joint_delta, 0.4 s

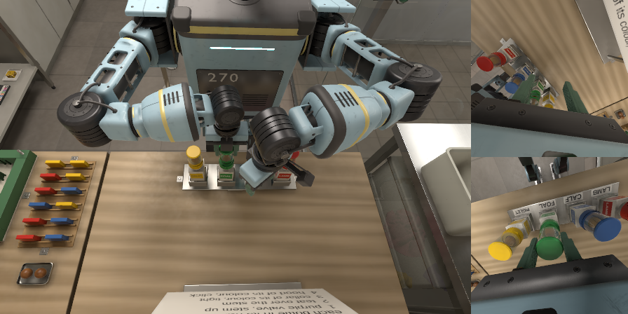R joints 99 22 -86 123 -88 93 101, 299 -41 207, 1 0 -100, 0 100 0, 43. L joints 117 17 -94 90 107 -92 -67, 440 40 301, 0 1 -100, 65 -76 -1, 56. Torso joints 512. Base. Camera 678 -50 863, -48 5 -88, 2 100 4

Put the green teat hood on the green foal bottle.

R456572516546456428472491 L500501500501500500500500
